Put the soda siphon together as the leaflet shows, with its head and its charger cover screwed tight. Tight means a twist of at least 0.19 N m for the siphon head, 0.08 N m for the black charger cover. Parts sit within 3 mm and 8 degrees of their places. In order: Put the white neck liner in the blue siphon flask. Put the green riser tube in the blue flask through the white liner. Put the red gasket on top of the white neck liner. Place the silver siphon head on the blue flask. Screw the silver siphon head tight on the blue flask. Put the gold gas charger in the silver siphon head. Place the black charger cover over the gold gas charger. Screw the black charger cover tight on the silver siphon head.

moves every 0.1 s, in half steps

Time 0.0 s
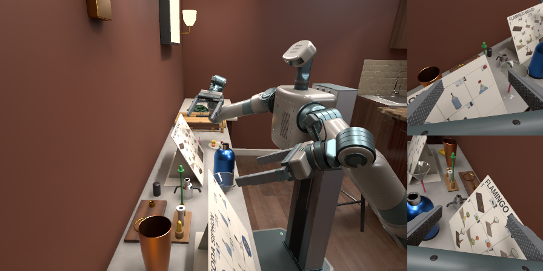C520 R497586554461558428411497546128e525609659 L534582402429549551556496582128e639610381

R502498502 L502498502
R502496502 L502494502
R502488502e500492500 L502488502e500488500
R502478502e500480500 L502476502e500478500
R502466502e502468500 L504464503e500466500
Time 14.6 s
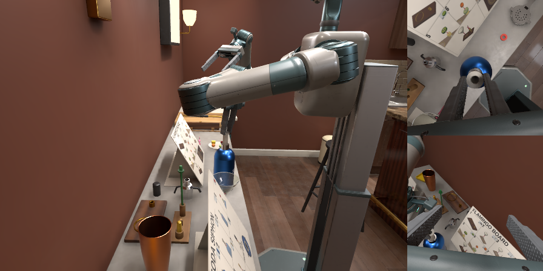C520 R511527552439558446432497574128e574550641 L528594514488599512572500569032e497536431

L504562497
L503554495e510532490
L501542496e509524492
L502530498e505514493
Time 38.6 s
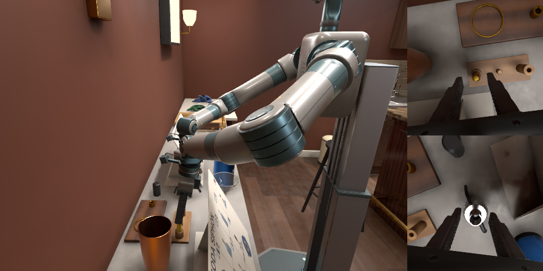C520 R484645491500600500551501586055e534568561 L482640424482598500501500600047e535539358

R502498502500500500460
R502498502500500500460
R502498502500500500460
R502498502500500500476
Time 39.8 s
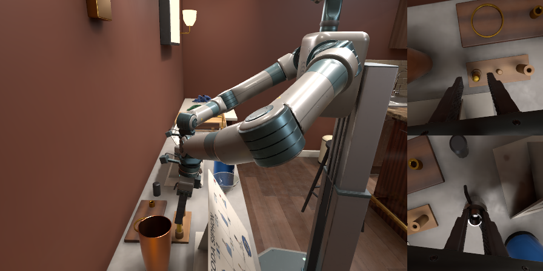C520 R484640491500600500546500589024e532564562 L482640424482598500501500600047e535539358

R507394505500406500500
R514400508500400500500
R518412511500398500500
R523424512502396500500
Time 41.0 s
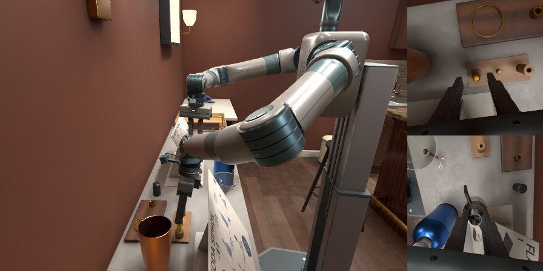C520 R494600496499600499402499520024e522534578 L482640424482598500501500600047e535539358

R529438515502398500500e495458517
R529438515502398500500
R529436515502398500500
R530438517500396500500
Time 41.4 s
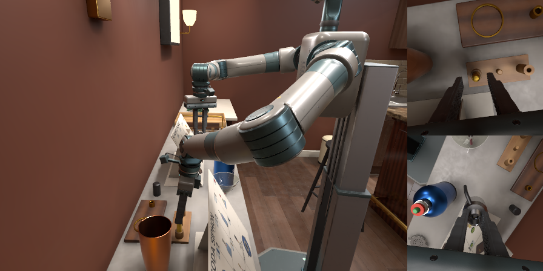C520 R498590499499600500408499461024e521527581 L482640424482598500501500600047e535538358

R532440518500396500500
R534446520500396500500
R536452519502398500500
R539460521502398500500
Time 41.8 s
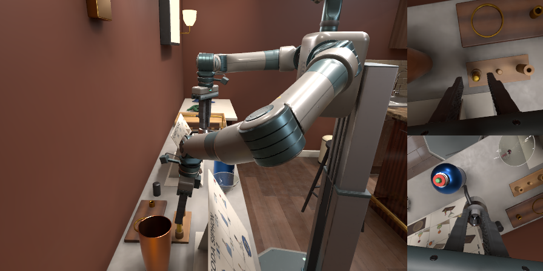C520 R504581502499600500447499415024e522519585 L482640424482598500501500600047e535538358

R538468519502398500500
R536474519500396500500
R536480519500396500500
R534484520500396500500
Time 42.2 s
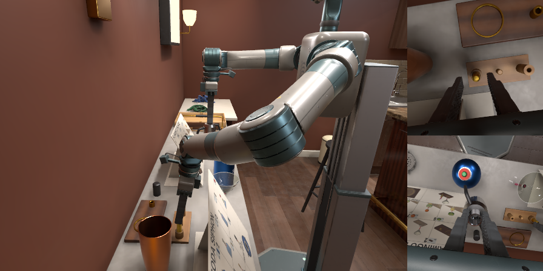C520 R509576505499600499506499400024e523516589 L482640424482598500501500600047e535539358

R537488521502398500500
R539490521502398500500
R541492521502398500500
R538496519500404500500
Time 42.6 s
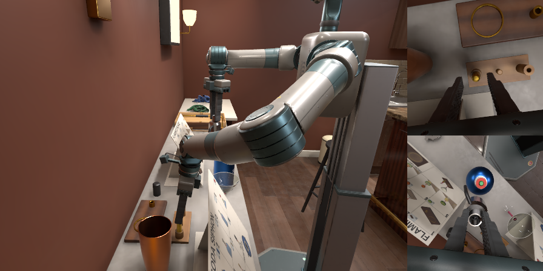C520 R515575508499600500562500421024e524515593 L482640424482598500501500600047e535538358

R527496515500434500500
R516498509500466500500
hold
hold
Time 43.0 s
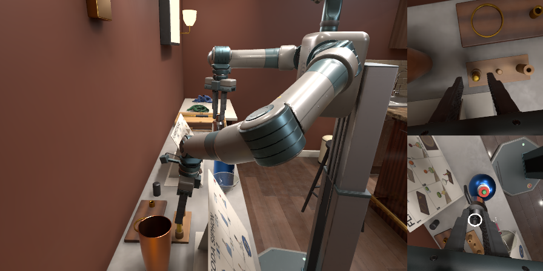C520 R518575510500600500582500442024e524515594 L482640424482598500501500600047e535538358

hold
R502496502500500500500
hold
R516500507
R536510516
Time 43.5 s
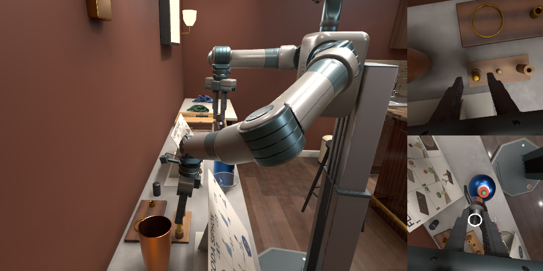C520 R519575510500600500582500443024e524515594 L482640424482598500501500600047e535538358

R551520523
R556530526
R545538522
R527546513
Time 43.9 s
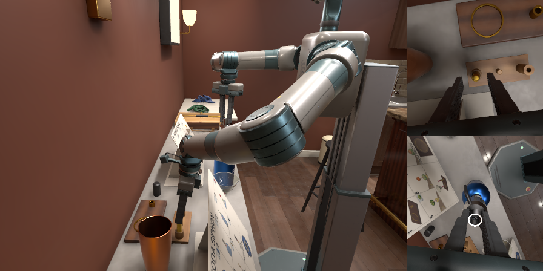C520 R527581514499600500582500443024e526518598 L482639424482598500501500600047e535539358

R513546506
R504540501
R502532500
R502528502
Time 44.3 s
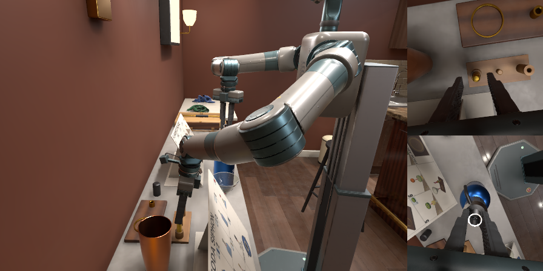C520 R528588514500600500582500443024e527524599 L482640424482598500501500600047e535539358

R505522503
hold
hold
hold
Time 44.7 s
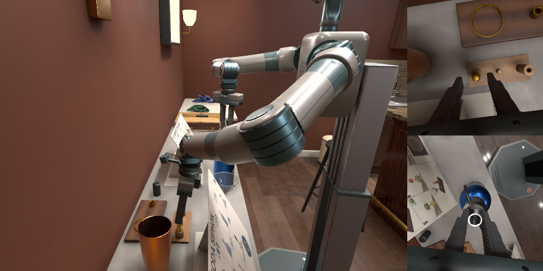C520 R528590514500600500582500442024e528526599 L482640424482598500501500600047e535538358

hold
hold
R504498501500544500500
R504500501500588500500
R504500501500622500500
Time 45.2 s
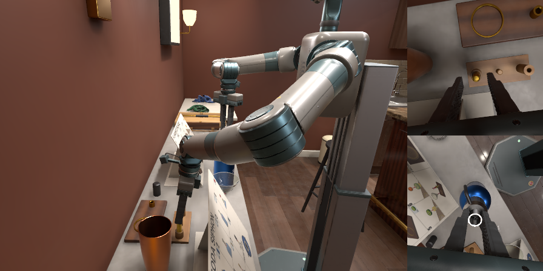C520 R528590514500600500568500427024e528527599 L482640424482598500501500600047e535539358

R504500501498632500500
R504500501498634500500
R504500501498636500500
R502500502498636500500
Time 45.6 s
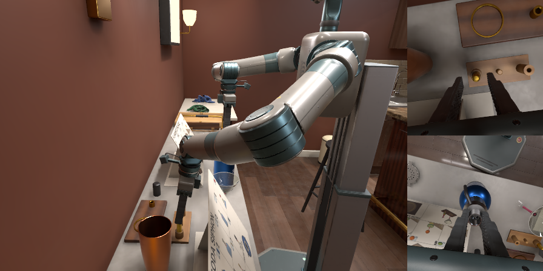C520 R528590514500600500496500400024e528531598 L482640424482598500501500600047e535539358

R502500502498636500500
R504500501498636500500
R505500503498636500500
R505500503498636500500
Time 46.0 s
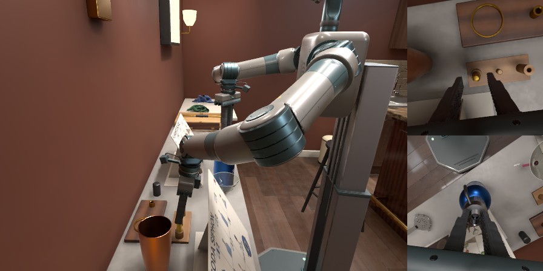C520 R528590514500600500433500426024e529535598 L482640424482598500501500600047e535539358

R503500504498636500500
R502500502498634500500
R502500502498632500500e501498506
R505500503498632500500e499488506
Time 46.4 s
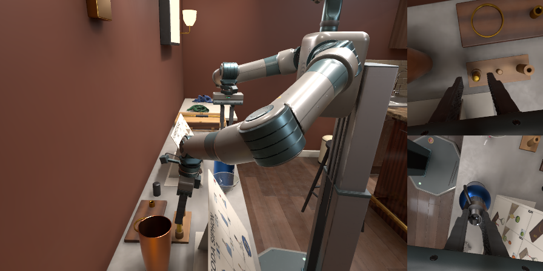C520 R528590514500600500400500506024e530539597 L482640424482598500501500600047e535539358

R505500503498634500500
R505500503500634500500
R504500501500632500500e500500500
R504500501500632500500e498492502
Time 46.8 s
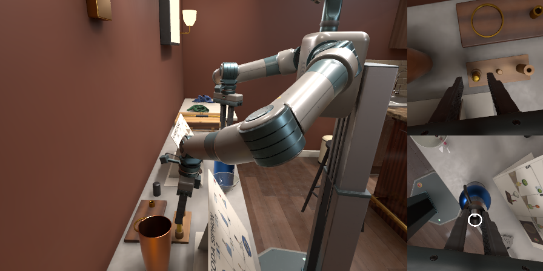C520 R528591514500600500434500575024e530539597 L482640424482598500501500600047e535539358

R505500503500634500500
R505500503500634500500
R504500501500632500500e500502500
R504500501500600500500e495480505
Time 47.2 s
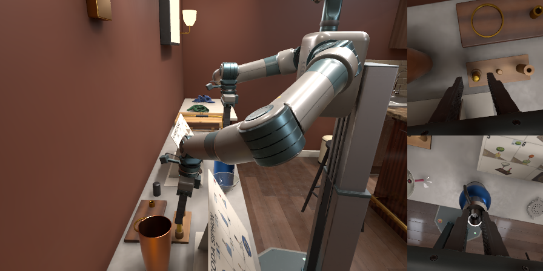C520 R527591514500600500506500600024e530540597 L482640424482598500501500600047e535538358

R504500501500558500514
R504500501500524500511
hold
hold
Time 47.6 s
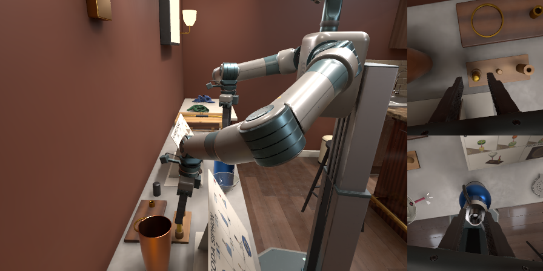C520 R528591514500600500532500595035e529537598 L482640424482598500501500600047e535539358

R503498504500498500500
R503498504500466500500e494462509
R503498504500422500500
R502498502498386500500e493452507
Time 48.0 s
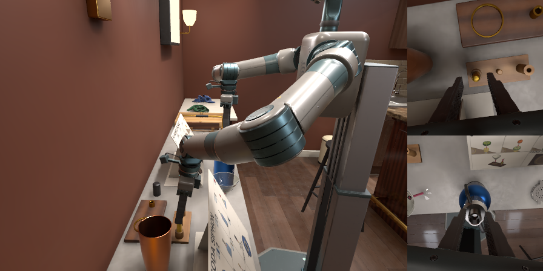C520 R528591514500600500515500599035e529533598 L482640424482598500501500600047e535539358

R504500501498368500500
R502498502500362500500
R502498502500360500500
R502498502500360500500
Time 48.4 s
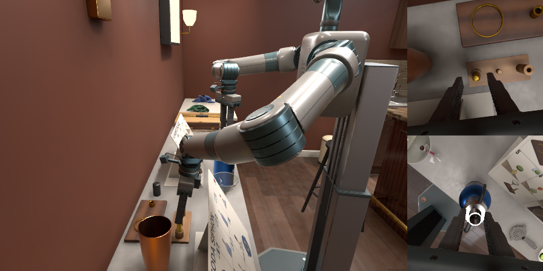C520 R528591514500600500440500580035e528527599 L482640424482598500501500600047e535538358

R502498502500362500500e496476503
R502498502500362500500
R504498501500362500500
R504498501498360500500
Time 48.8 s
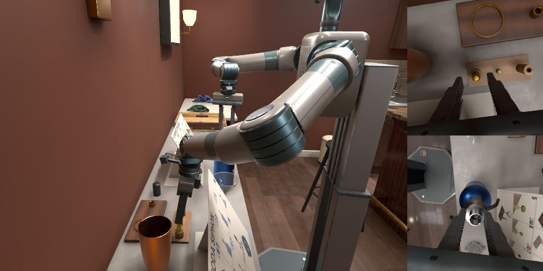C520 R528591514500600500401500511035e527523599 L482640424482598500501500600047e535538358

R502498502498360500500
R502498502500360500500e498480498
R502498502500360500500
R502498502500360500500
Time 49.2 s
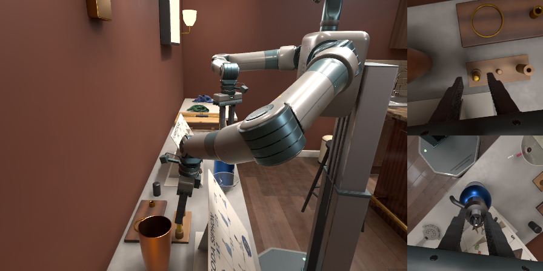C520 R528591514500600500425500434035e527520599 L482639424482598500501500600047e535538358

R502500502500362500500
R502500502500362502500e497480496
R504498501500362502500
R504498501500360500500
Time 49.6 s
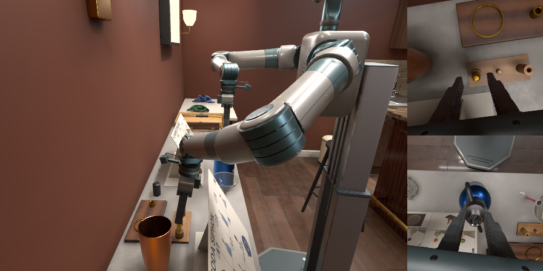C520 R528591514500600500496500400035e526517599 L482640424482598500501500600047e535538358

R503498504500360500500
R502498502500360500500
R502498502500362500500
R502498502500394500500
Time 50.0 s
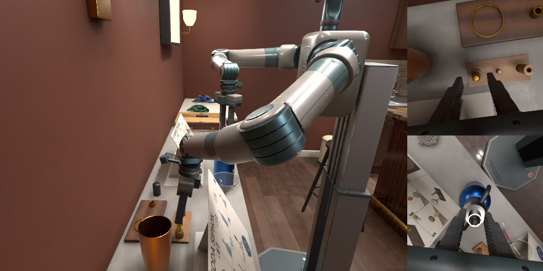C520 R528591514500600500571500429035e526514599 L482640424482598500501500600047e535538358

R502498502500438502500
hold
R504498501500492500465
hold
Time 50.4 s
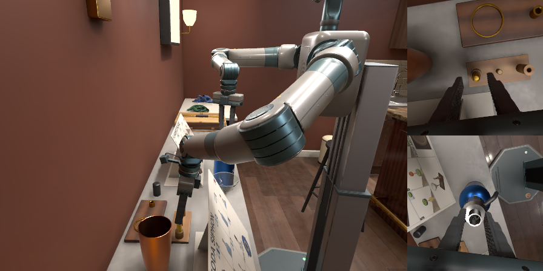C520 R528591514500600500587500451031e526513598 L482640424482598500501500600047e535538358

R502498502500500500500
hold
R504498501500502500500
R504500501500534500500e500502498
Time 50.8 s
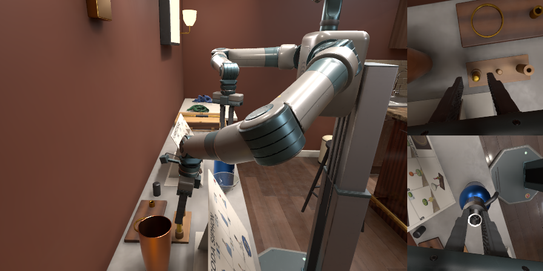C520 R528591514500600500587500451024e526513598 L482640424482598500501500600047e535538358

R504500501500580500500
R504500501500616500500
R504500501500634500500
R504500501500640500500e502518502
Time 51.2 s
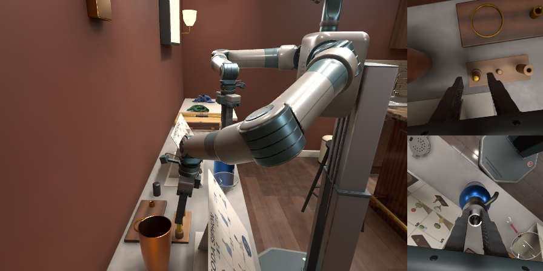C520 R528591514500600500548500412024e526515599 L482640424482598500501500600047e535539358

R504500501500642500500
R502500502500642500500
R502500502500640500500e501516504
R502500502498640500500 Le494500501
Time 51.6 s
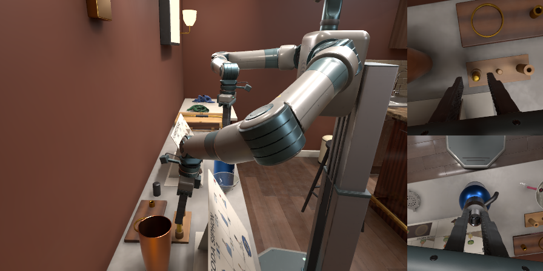C520 R528591514500600500467500406024e526518599 L482640424482598500501500600047e535538358

R505500503498642500500
R503500504498642500500
R505500503498642500500
R505500503498642500500
